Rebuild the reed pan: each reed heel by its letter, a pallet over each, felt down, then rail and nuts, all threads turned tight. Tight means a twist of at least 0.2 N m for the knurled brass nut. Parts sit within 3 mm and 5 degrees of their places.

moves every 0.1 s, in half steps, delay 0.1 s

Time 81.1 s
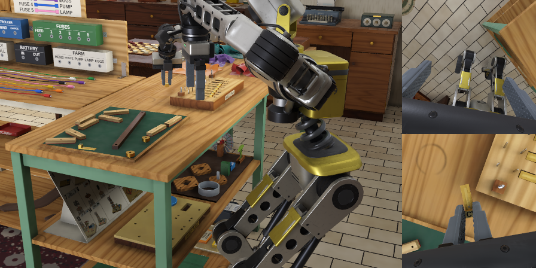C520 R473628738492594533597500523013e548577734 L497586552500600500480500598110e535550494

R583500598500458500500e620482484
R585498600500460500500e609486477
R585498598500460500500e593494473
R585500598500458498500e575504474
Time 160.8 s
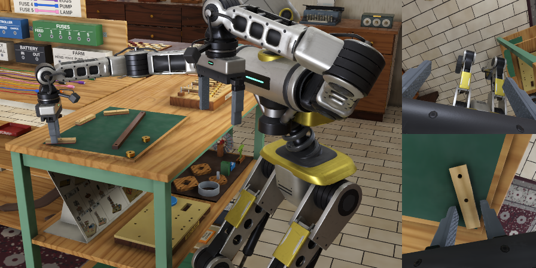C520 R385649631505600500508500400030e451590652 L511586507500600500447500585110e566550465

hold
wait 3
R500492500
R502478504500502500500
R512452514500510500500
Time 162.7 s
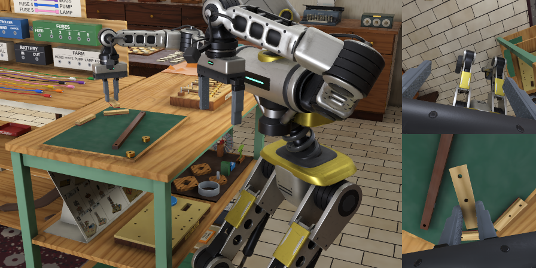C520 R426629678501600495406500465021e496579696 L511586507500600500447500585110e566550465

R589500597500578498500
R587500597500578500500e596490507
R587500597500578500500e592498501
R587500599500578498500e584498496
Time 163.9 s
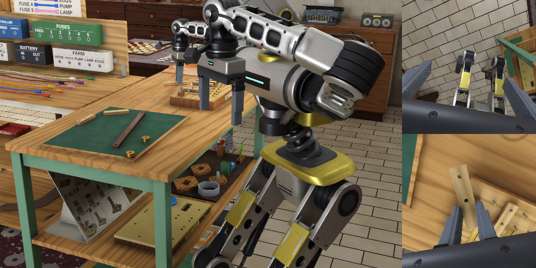C520 R485629745495600499491501600021e541576696 L511586507500600500447500585110e566550465

R575510584502566500500
R556518564502550498500
R537524545502534498500
R519522525502518500500
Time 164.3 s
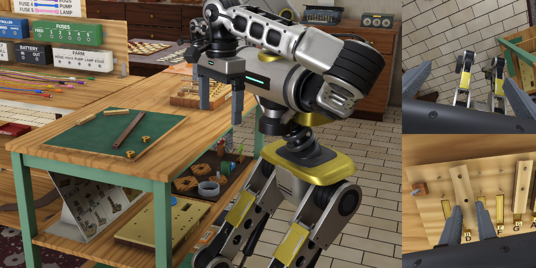C520 R499631759495600501532501595021e539577697 L511586507500600500447500585110e566550465

R506514510500506500500
hold
hold
hold
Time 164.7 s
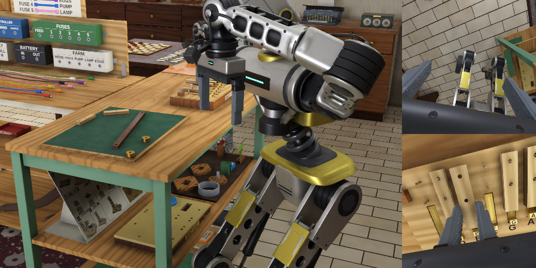C520 R502634763496600502540500592021e537579698 L511586507500600500447500585110e566550465

R498502500
R498506500
R498510500
R500510500
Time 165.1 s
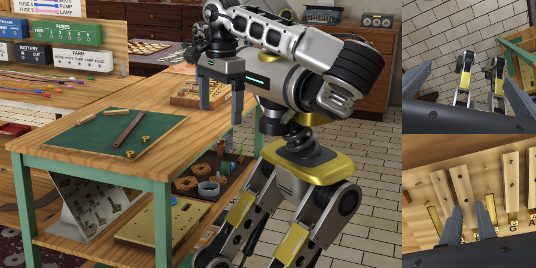C520 R502635763496600502540500592021e537579698 L511586507500600500447500585110e566550465

R500510500
R500512500
R500516500
R500520500
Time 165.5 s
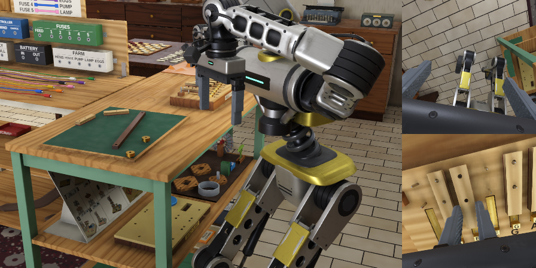C520 R502638763496600502540500592021e537581698 L511586507500600500447500585110e566550465

R500516500
R500512500
hold
hold
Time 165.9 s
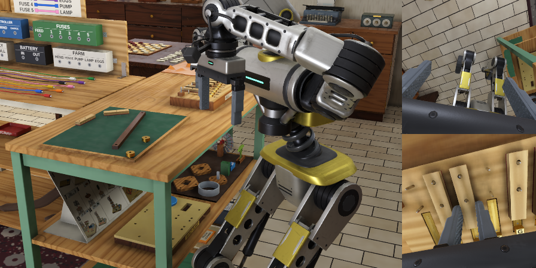C520 R502641763496600502540500592021e537582698 L511586507500600500447500585110e566550465

R500502500500502500500
hold
hold
R500502500500500500510
R500502500500500500503
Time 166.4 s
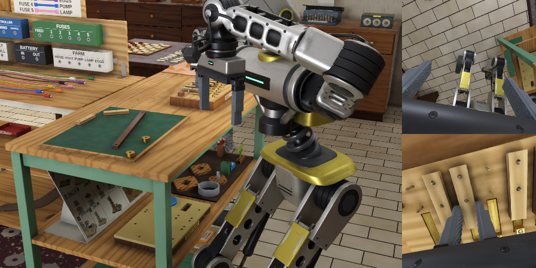C520 R502641763496600502541500591022e537582698 L511586507500600500447500585110e566550465

hold
hold
hold
hold
R498488500
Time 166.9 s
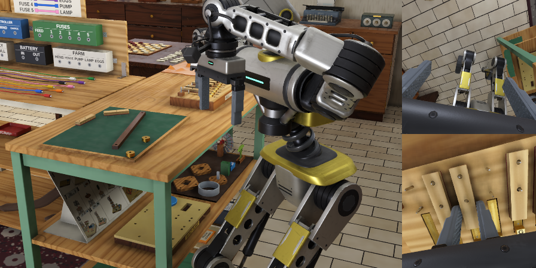C520 R502641763496600502541500591024e537582698 L511586507500600500447500585110e566550465

R496476496500502500500
R484456488500512502500
R469442479500526502500
R443452462502548502500
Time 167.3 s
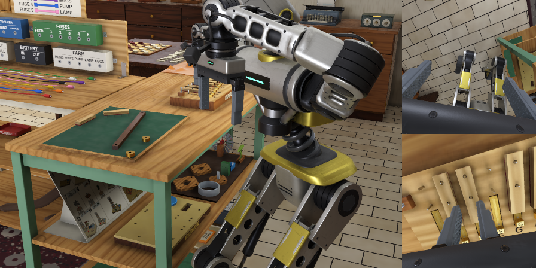C520 R498632760495600503549500587024e538577697 L511586507500600500447500585110e566550465

R420472448502566502500e504482496
R406490439502576504500e490490502
R402498433504584504500e476488507
R398500431504586502500e464482505
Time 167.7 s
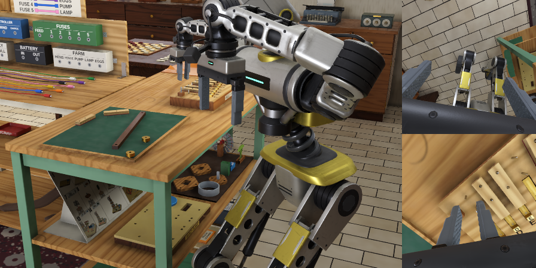C520 R482629750496600507583500556024e538575697 L511586507500600500447500585110e566550465

R398500431504588502506e446480508
R398500431504588502500e432486508
R400500431506588502509e422492506
R400500429506588500500e408496503
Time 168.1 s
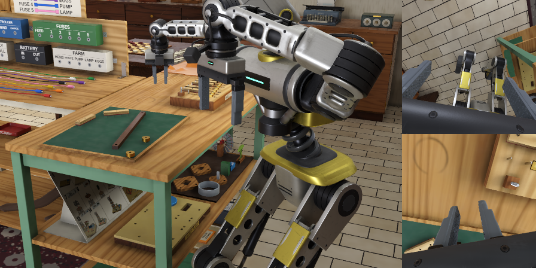C520 R460628735501599512600500495034e527571699 L511586507500600500447500585110e566550465

R400502429504588498500e398500495
R400502429504588498500e390508487
R402506429504586498500e387526481
R404520431504584498500
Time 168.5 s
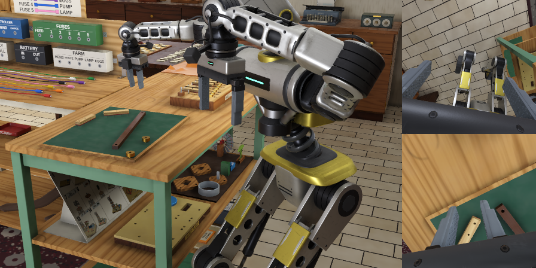C520 R436629717512599512572500430034e500573696 L511586507500600500447500585110e566550465

R410534435504578496500
R430546448502562496500
R451546461502544498500
R473532481502524500500
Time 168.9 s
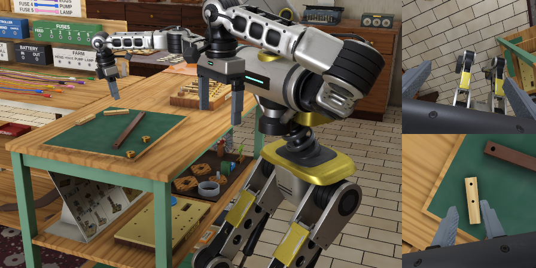C520 R420638706519598506532500405034e481580689 L511586507500600500447500585110e566550465

R488518492500510500500
hold
hold
R500500500
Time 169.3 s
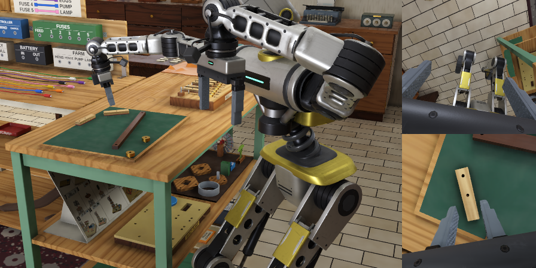C520 R419640705520598505528500404034e479581687 L511586507500600500447500585110e566550465

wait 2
R500502500
R500508500
R500518500
R498528500
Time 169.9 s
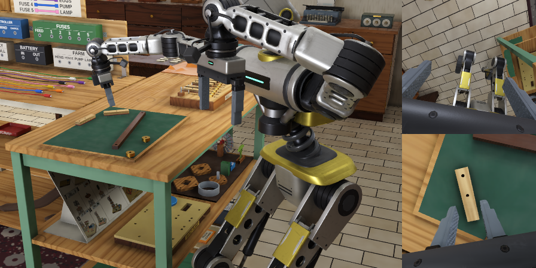C520 R419641705519598505528500404034e479581687 L511586507500600500447500585110e566550465

R500532500
R500532498
R500522500
R500512500
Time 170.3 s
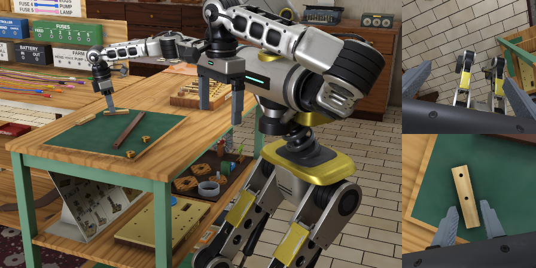C520 R419648705520598505528500404034e478582687 L511586507500600500447500585110e566550465

hold
hold
R500500500500500500466
hold
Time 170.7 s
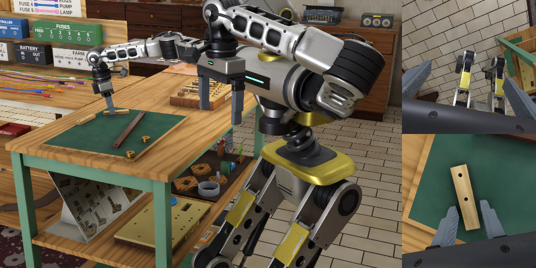C520 R419649705519598505528500404034e478582687 L511586507500600500447500585110e566550465

hold
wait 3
R500492500
R502480502500498500500
R512456510500490502500
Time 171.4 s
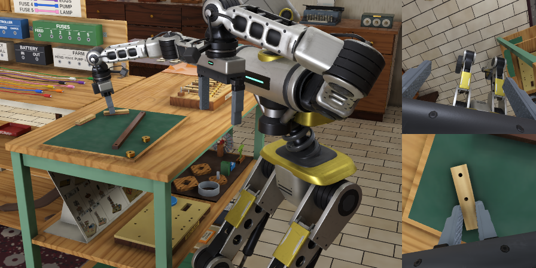C520 R419648705519598505528500404021e478582687 L511586507500600500447500585110e566550465

R525434519500480500500
R547422539500464500500
R568428552500446500500
R584450568500432500500e595466537
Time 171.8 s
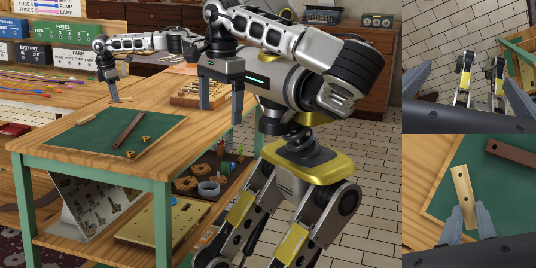C520 R424636709518598508543500410021e485578691 L511586507500600500447500585110e566550465

R592474573500426498500
R596492575500422498500
R598496575500420500500
R598498575500420500500e608490507
